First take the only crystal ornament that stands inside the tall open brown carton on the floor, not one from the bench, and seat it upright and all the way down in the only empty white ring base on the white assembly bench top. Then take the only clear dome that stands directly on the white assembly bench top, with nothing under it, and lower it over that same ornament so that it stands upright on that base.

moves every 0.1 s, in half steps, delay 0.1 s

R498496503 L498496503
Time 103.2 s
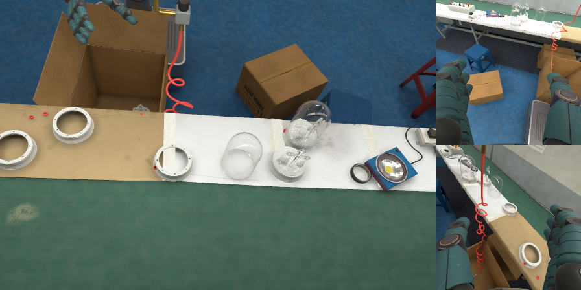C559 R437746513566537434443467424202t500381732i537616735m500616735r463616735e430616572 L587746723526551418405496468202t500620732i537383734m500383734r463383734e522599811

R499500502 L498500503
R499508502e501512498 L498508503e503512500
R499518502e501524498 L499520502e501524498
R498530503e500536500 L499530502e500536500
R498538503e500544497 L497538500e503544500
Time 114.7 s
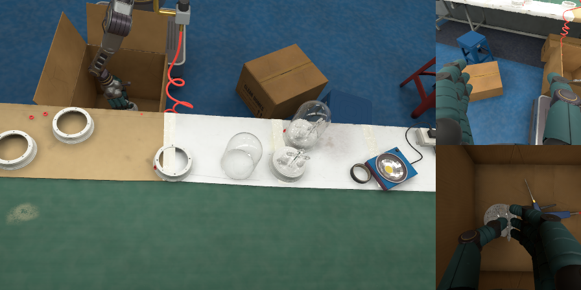C559 R428988598541591501502500400003t500484731i537515734m500515735r463515734e431806581 L587799723526552418405496468202t500620732i537383734m500383734r463383734e522653811

R563482482
R575494479
R578496478500498500500
R576496474498496499500
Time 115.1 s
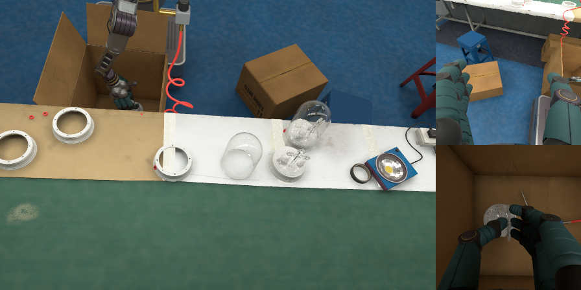C559 R439984594541591501502500400003t500484731i537515735m500515735r463515734e439801577 L587799723526552418405496468202t500620732i537383734m500383734r463383734e522653811

R571500478
R552512486501498498500
R533520492
R512522497
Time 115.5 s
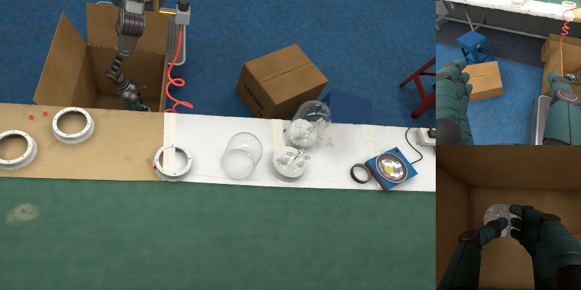C559 R453985590541591502504500400003t500484731i537515734m500515735r463515734e448800576 L587799723526552418405496468202t500620732i537383734m500383734r463383734e522652811

R504516498t500516493i500492497m500491497r500491497
R499508502t500505498i500497499m500497499r500497499
R497500500t500499500i500501500m500501500r500501500
Rt500499500m500502500r500502500
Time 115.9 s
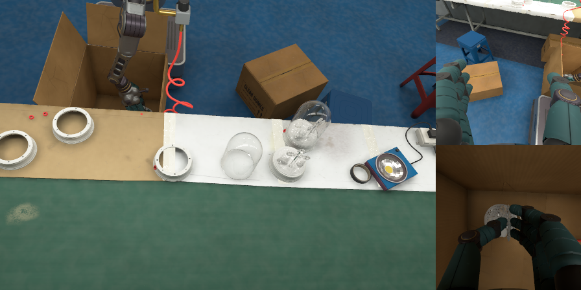C559 R455989590541591502505500400003t500484732i537515735m500515735r463515734e448803578 L587799724526552418405496468202t500620732i537383734m500383734r463383734e522652811

Rt500499500i500502500m500502500r500503500
Rt500499500i500503500m500503500r500503500
Rt500495500i500506500m500505500r500505500
Rt500491499i500507500m500506500r500506500
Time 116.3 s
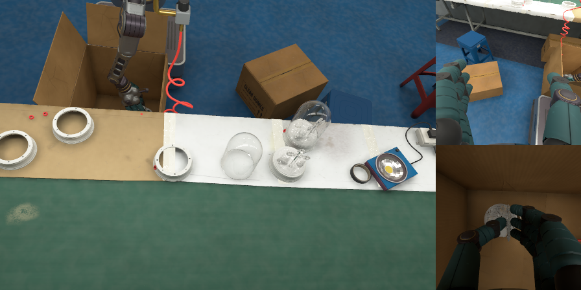C559 R455989590541591502504500400008t500481732i537517735m500518735r463517735e448803578 L587799723526552418405496468202t500620732i537383734m500383734r463383734e522653811

Rr500505500
Rt500496500
Rt500498501i500502500m500502500r500503500
R498498499499500494500r500502500
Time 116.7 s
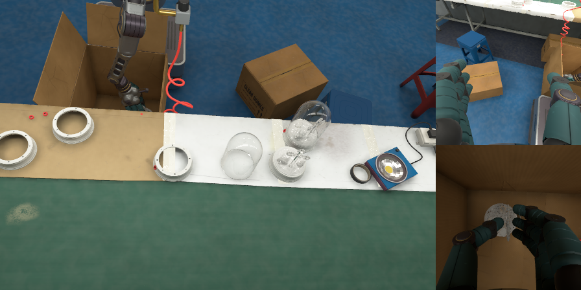C559 R455989589541591502504500400022t500473731i537523735m500523735r463523735e448803578 L587799723526552418405496468202t500620732i537383734m500383734r463383734e522652811

R497500500500500487500t500499500
R492500501501500478500
R493500500500500473500i500501500m500501500
R493500500501500471500
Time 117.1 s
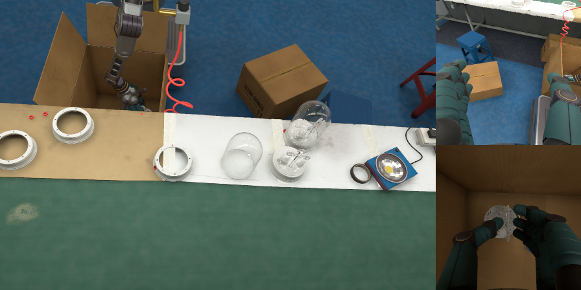C559 R454990589548588502504500400024t500472732i537525735m500525735r463525735e443807581 L587799723525552418405496468202t500620732i537383734m500383734r463383734e522652811

R496500502500502473500
R494500501499502477500
R496500502499502482500
hold
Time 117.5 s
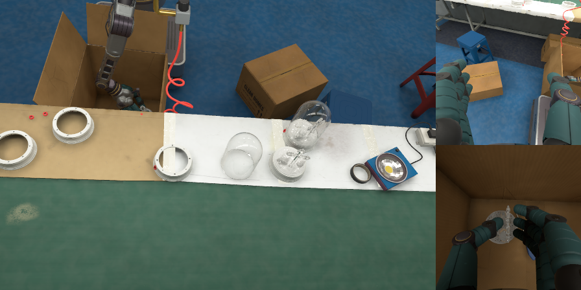C559 R454990590563578504505501400025t500472732i537525735m500525735r463525735e431816591 L587799723526552418405496468202t500620732i537383734m500383734r463383734e522653811

hold
R500496500
R500496500498500499500
R500496500498500499500
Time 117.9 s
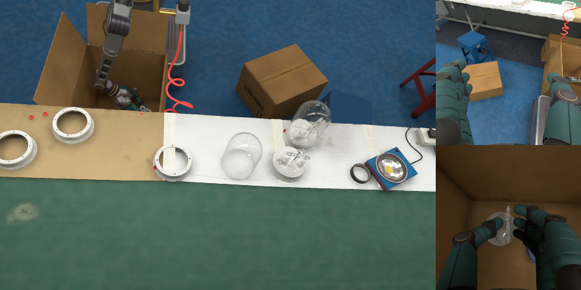C559 R454990589566575503504500400025t500472732i537525735m500525735r463525735e428819594 L587799723526552418405496468202t500620732i537383734m500383734r463383734e522653811

hold
hold
Rt500503500i500497500m500497500r500497500
Rt500505500i500495500m500495500r500495500
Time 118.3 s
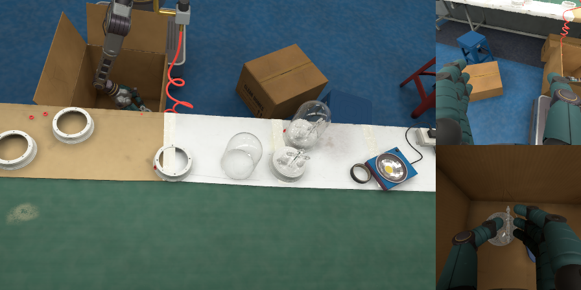C559 R454990589567575503504500400025t500472732i537525735m500525735r463525735e428819594 L587799723526552418405496468202t500620732i537383734m500383734r463383734e522653811

Ri500495500m500495500r500495500
Rt500505500i500494500m500494500r500495500
Rt500505500i500495500m500494500r500495500
Rt500505500i500494500m500494500r500495500
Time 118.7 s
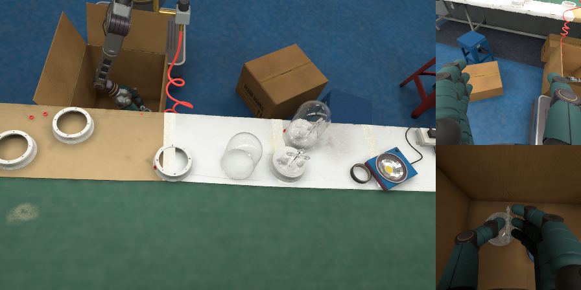C559 R454990589567575503504500400013t500478732i537519735m500519735r463519735e428819594 L587799723526552418405496468202t500620732i537383734m500383734r463383734e522653811

Rt500505500i500494500m500494500r500495500
Rt500505500i500494500m500494500r500495500
Rt500499500i500494500m500499500r500495500
Rt500501500i500499500m500497499r500499500
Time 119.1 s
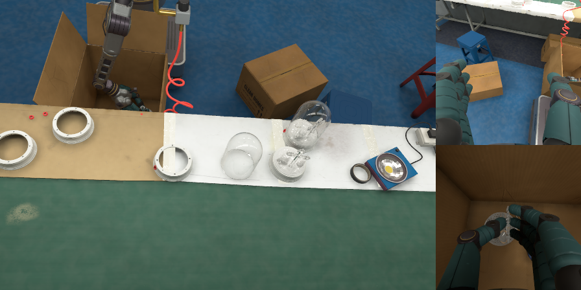C559 R454990589567575503504500400005t500481732i537512735m500515736r463513735e428819594 L587799723526552418405496468202t500620732i537383734m500383734r463383734e522653811

Rt500509496i500497498m500493497r500497498
Rt500518492i500493496m500489495r500494496
R500494500t500523489i500490495m500486494r500491495
R500476500t500521490i500492496
R498456499i500495498r500492497
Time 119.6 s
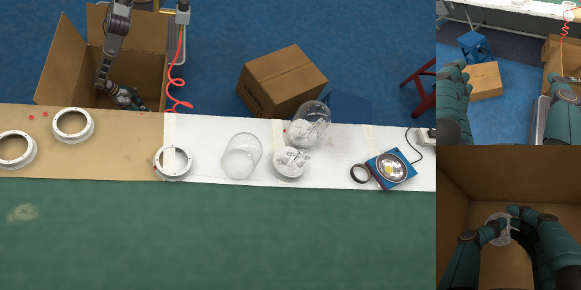C559 R454990589567574503504500400003t500483731i537507732m500515735r463510733e428819594 L587799723526552418405496468202t500620732i537383734m500383734r463383734e522653811

R498432496t500519491m500485493
R495416496
R493408492e515428436
R493414490
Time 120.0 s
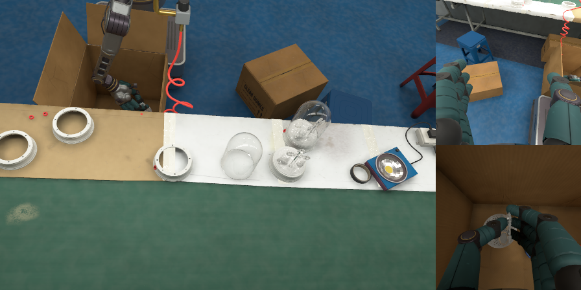C559 R453978589566575501503498400003t500484731i537507732m500515735r463509733e429807582 L587799723526551418405496468202t500620732i537383734m500383734r463383734e522653811

R493428490
R493444492
R497468498
R498486499
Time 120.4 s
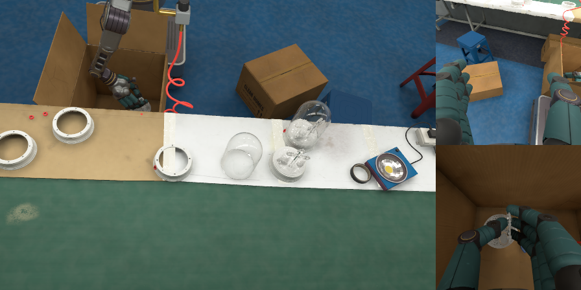C559 R452964587565576501503499400003t500484731i537507733m500515735r463509733e431794573 L587799723526551418405496468202t500620732i537383734m500383734r463383734e522653811

hold
hold
R500472500
R502444497
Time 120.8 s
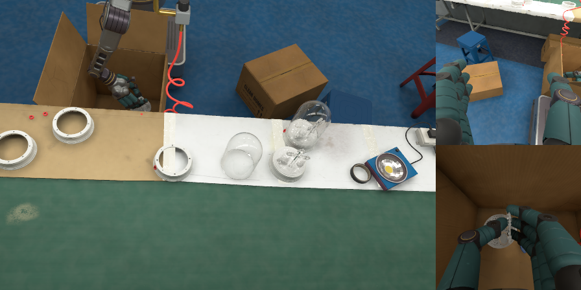C559 R452962587566575502504500400003t500484731i537507733m500515735r463509733e431794572 L587799723526552418405496468202t500620732i537383734m500383734r463383734e522653811

R502416487499500502500
R501402481m500483494r500494498
R499392474502498501500
R499388472e531404461
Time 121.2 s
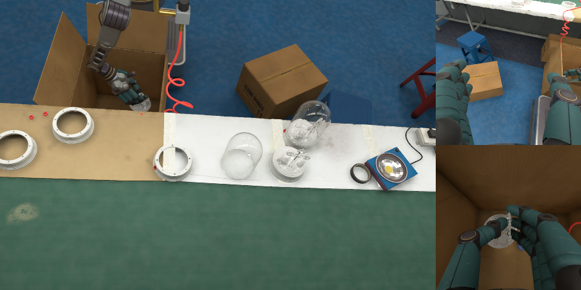C559 R452948585565576501503498400003t500484731i537507733m500515735r463509733e433780565 L587799723526551418405496468202t500620732i537383734m500383734r463383734e522653811

R499388467504498501500e531400465
R501388466e529400471
R500388463506498499500e525398476
R503388462506498499500
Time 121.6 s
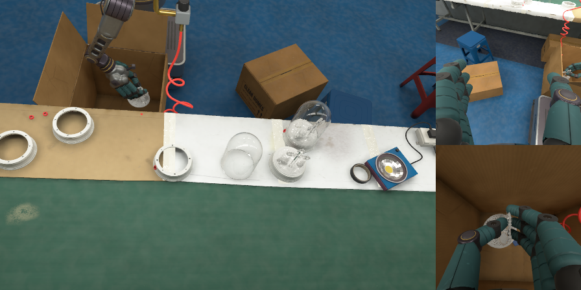C559 R452926579563578501503499400002t500484731i537507733m500515735r463509733e439758557 L587799723526551418405496468202t500620732i537383734m500383734r463383734e522653811

R504390461
R507390460506498499500i500496499m500483493
R511390461504500501500
R515388459504500501500
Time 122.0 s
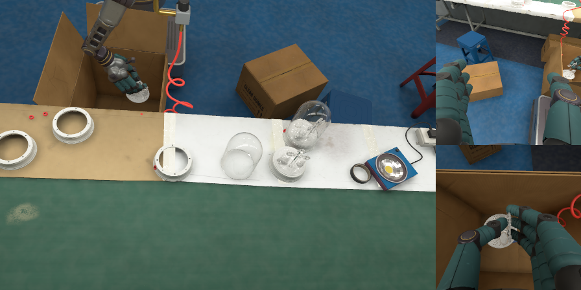C559 R453904571561579503503501400002t500484731i537507733m500515735r463509733e445735554 L587799723526551418405496468202t500620732i537383734m500383734r463383734e522653811

R519388461504502501500
R520390460504502501500
R527392463504504501500
R535394463504506501500
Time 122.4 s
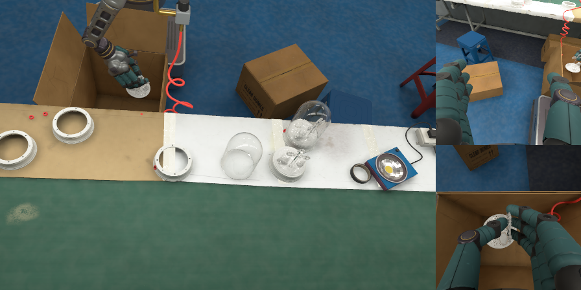C559 R456882563559581503501503400002t500484731i537507733m500515735r463509733e452711556 L587799723526551418405496468202t500620732i537383734m500383734r463383734e522653811

R541396465504506501500
R547398467504508501500e541400538
R554400470503510502500
R562404474503510502500
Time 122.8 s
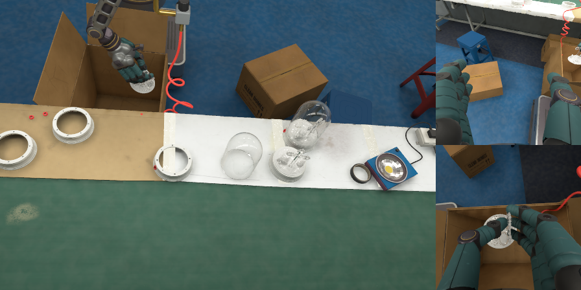C559 R464861556557582502495505400002t500484731i537507733m500515735r463509733e459688563 L587799723526551418405496468202t500620732i537383734m500383734r463383734e522653811

R568406476503512502500
R571410478503514502500
R577414477503514502500
R579418477502516501500
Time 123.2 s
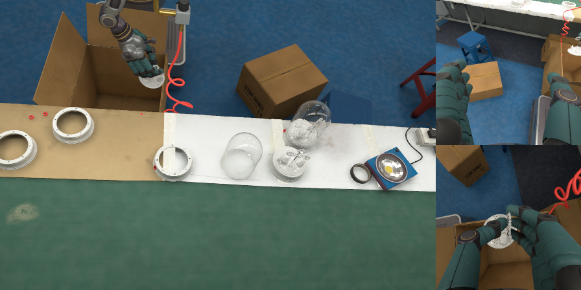C559 R477843551554584498485507401002t500484731i537507733m500515735r463509733e467667575 L587799723526551418405496468202t500620732i537383734m500383734r463383734e522653811

R584420477503516500500
R585422479503518500500i500497499m500482492r500494497
R585426476500520500500
R588428475498520499500
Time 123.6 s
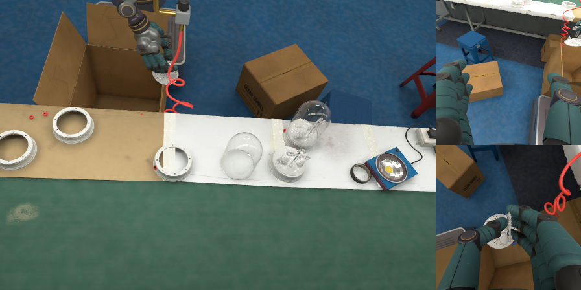C559 R494828546551586493473508404002t500484731i537507733m500515735r463509733e470650589 L587799723526551418405496468202t500620732i537383734m500383734r463383734e522653811

R588430475498520499500
R589432471498520499500
R587434467498522499500
R587434463500524497500
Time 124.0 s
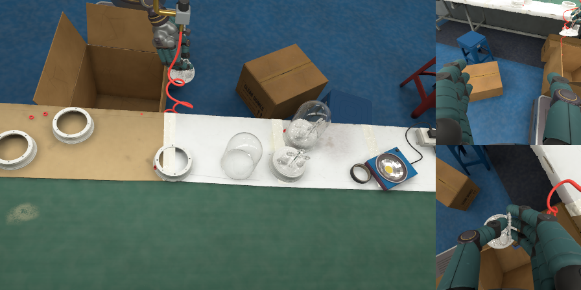C559 R512814539548586485459507409002t500484731i537507733m500515735r463508733e470639601 L587799723526551418405496468202t500620732i537383734m500383734r463383734e522653811

R587434457498526496500
R583436452495526496500
R576436444494526495500
R571438438494526495500
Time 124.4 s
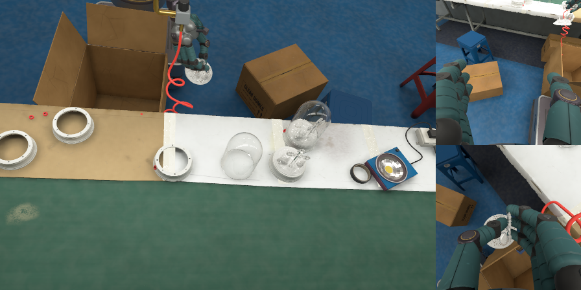C559 R530802530545586475443507418002t500484731i537507733m500515735r463508733e470634608 L587799723526552418405496468202t500620732i537383734m500383734r463383734e522652811

R562440429491528496500
R556442422489530494500
R542446417489532494500
R533450412488532496500
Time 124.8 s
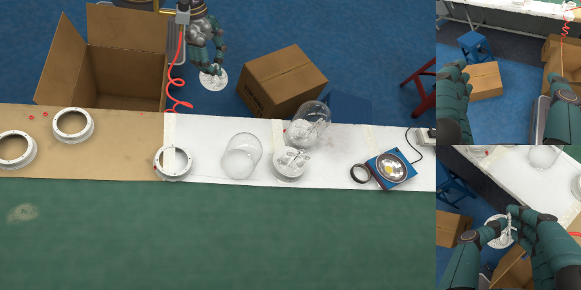C559 R543792515541583463428505431002t500484731i537507733m500515735r463508733e474633610 L587799723526552418405496468202t500620732i537383734m500383734r463383734e522652811

R522454407487532498500e563518509
R513460402484534498500e580524512
R498466399484536498500e599534518
R484474401484536501500e614548525
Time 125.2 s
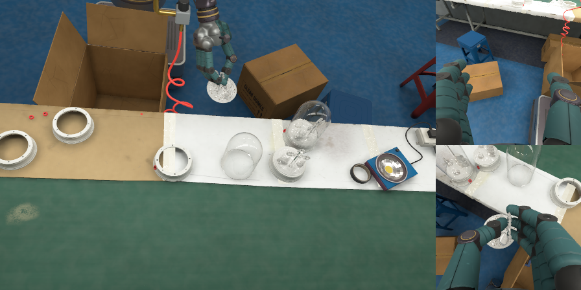C559 R548784496532580449414502449002t500484731i537507733m500515735r463508733e488637613 L587799723526552418405496468202t500620732i537383734m500383734r463383734e522652811

R471478401486538502500e618562522
R461484401485538504500e619576518
R451490404485538504500e614590510
R441498409485538506500e611606505
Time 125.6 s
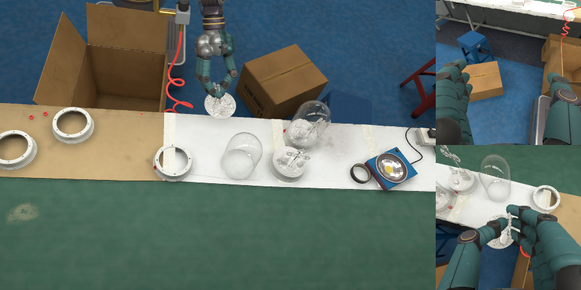C559 R543780475516576437404498473002t500484731i537507733m500515735r463508733e512648618 L587799723526552418406496468202t500620732i537383734m500383734r463383734e522652811

R434504414487538508500t500518492m500481491r500495498e598616495
R429508415487538508500e584622485
R424510421490536507500e569624474
R425512430490532507500e558628468
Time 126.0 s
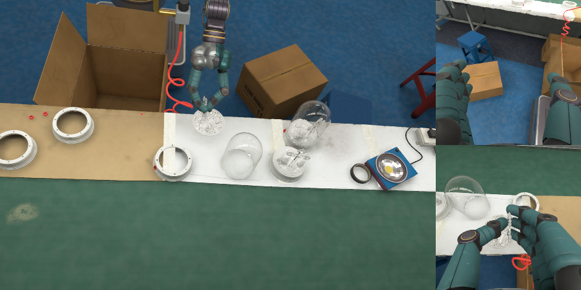C559 R530781456496572431400493499002t500484731i537507733m500515735r463508733e530669616 L587799723526552418406496467202t500620732i537383734m500383734r463383734e522652811

R433512443492526507500e543616472
R445512457494520505500e529598474
R463504475495514504500e516562485
hold
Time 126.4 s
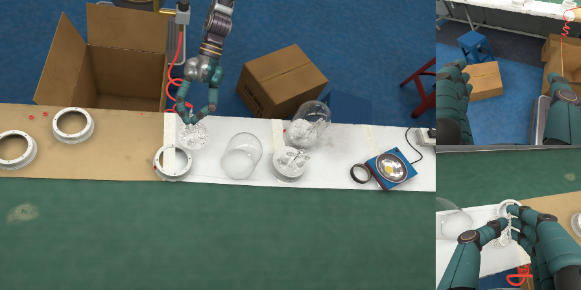C559 R517784444480570431402490519002t500484731i537507733m500515735r463508733e538690610 L587799723526552418406496468202t500620732i537383734m500383734r463383734e522652812

R493494502
hold
hold
R497496500497500500500
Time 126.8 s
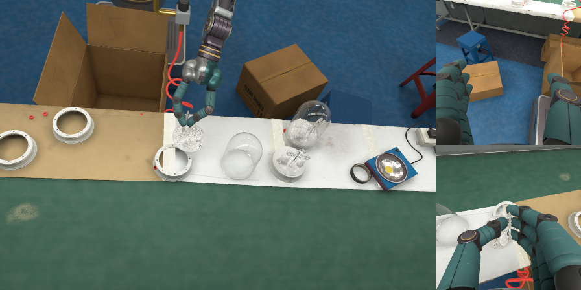C559 R515784443477569431403489522002t500484731i537507733m500515735r463508733e538693609 L587799723526551418405496468202t500620732i537383734m500383734r463383734e522652812

R494496495497502500500
R483500483498508499500
R469506467500514497500
R463510455501516496500
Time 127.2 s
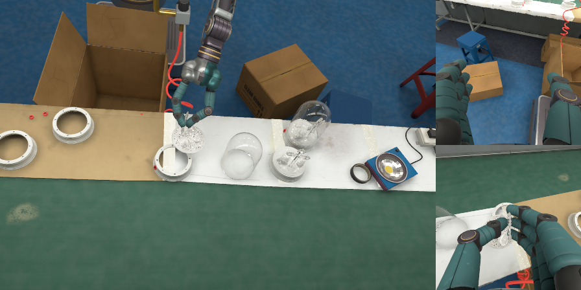C559 R514785441475568431404489524002t500484731i537507733m500515735r463508733e539696608 L587799723526551418405496468202t500620732i537383734m500383734r463383734e522652811

R461508451499516494500
R461506451498516493500
R463512455496516495500
R467518461497512498500
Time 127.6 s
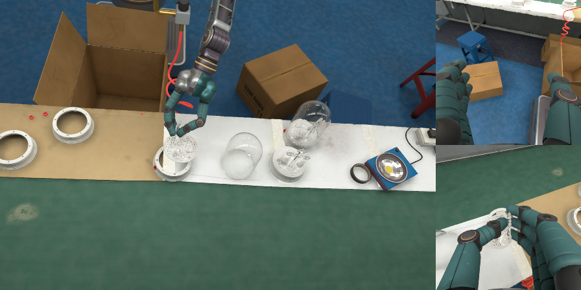C559 R506788431469569435407492536002t500484731i537507733m500515735r463508733e534707597 L587799723526552418405496468202t500620732i537383734m500383734r463383734e522652812

R474524468497506498500
R481518479
R488510489
R496502499
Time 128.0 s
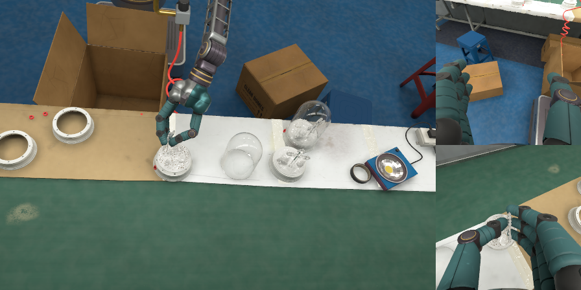C559 R501793424465569437410493543002t500484731i537507733m500515735r463508733e528716589 L587799723526552418405496468202t500620732i537383734m500383734r463383734e522652812

hold
hold
R497492500
R498494503
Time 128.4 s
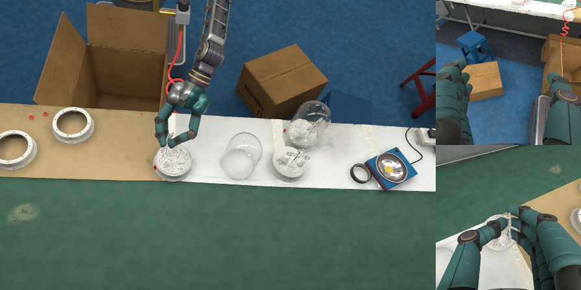C559 R500794424466569436409494542002t500484731i537507733m500515735r463508733e529716589 L587799723526551418405496468202t500620732i537383734m500383734r463383734e522652812

R499494504
R502494504
R500496503
R499500502m500480491r500496498
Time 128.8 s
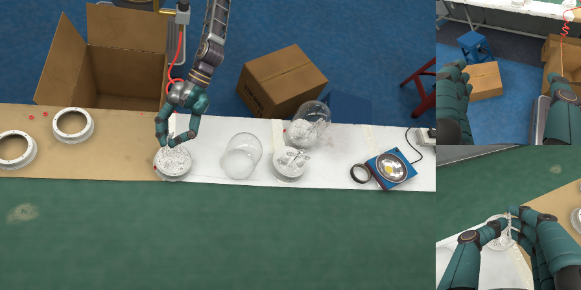C559 R501794424466569436409494542002t500484731i537507733m500515735r463508733e529716590 L587799723526552418405496468202t500620732i537383734m500383734r463383734e522652812

R498502503
R497502500501498498500
R497500500
R496500502
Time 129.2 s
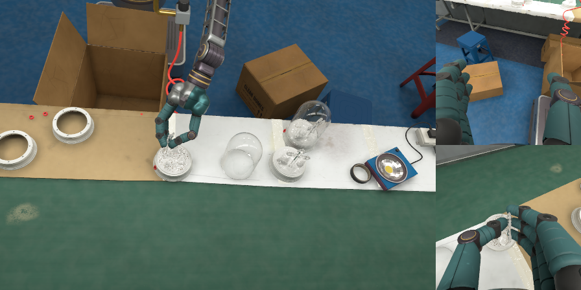C559 R501795424466569436409494542002t500484731i537507733m500515735r463508733e528716589 L587799723526552418405496468202t500620732i537383734m500383734r463383734e522652812

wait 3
R499496502
Rt500513494i500498498m500484493r500497499
Rt500505498i500499500m500495498r500499500
Rt500499500i500501500m500501500r500501500
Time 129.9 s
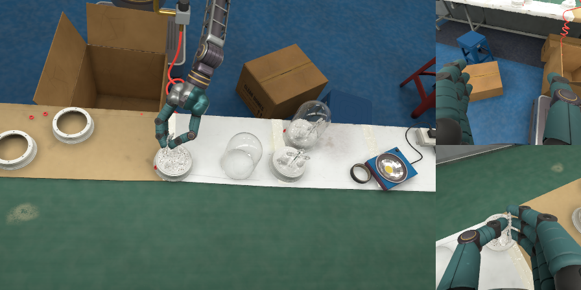C559 R501795424467569436409494541004t500484731i537508733m500516735r463509733e528716589 L587799723526552418405496468202t500620732i537383734m500383734r463383734e522652812

Ri500501500m500501500r500501500
Rt500498500i500502500m500501500r500502500
Rt500497500i500503500m500502500r500502500
Rt500494500i500509500m500505499r500508500
Rt500487500i500518501m500510499r500514501
Rt500486500i500519501m500511499r500517501
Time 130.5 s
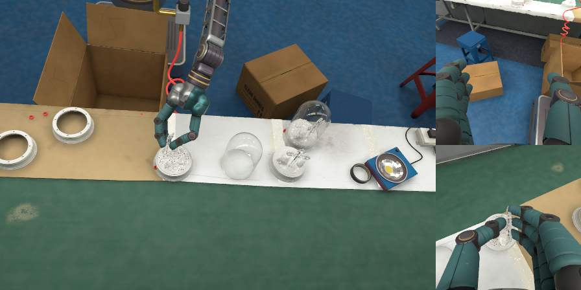C559 R501796424467569436409494541013t500479731i537514733m500520735r463515733e528716589 L587799723526552418405496468202t500620732i537383734m500383734r463383734e522652812

Rt500490501i500513501m500508500
Rr500507501
hold
hold
hold
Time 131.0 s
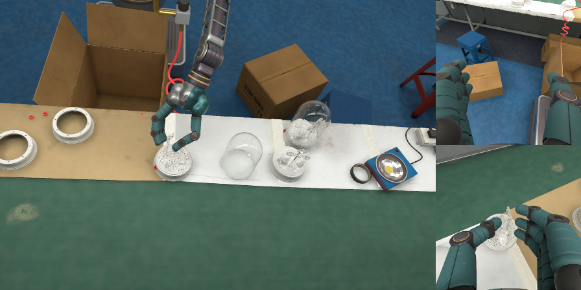C559 R501796424467569436409494541034t500467732i537530734m500530734r463530735e528716589 L587799723526552418405496468202t500620732i537383734m500383734r463383734e522652812

hold
R498494503
R496492505
hold
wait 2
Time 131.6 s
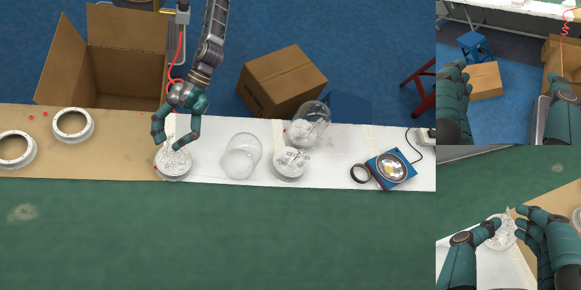C559 R501795424467569436409494541034t500467732i537530734m500530734r463530735e528715589 L587799723526551418405496468202t500620732i537383734m500383734r463383734e522652812

R503480517500500503500t500497500i500503500m500503500r500503500
R512462534
R531440553502494501500t500492500i500508500m500508500r500508500
R546432562504488501500t500488500i500512500m500512500r500512500
R565430560508480499500t500484500i500516500m500516500r500516500
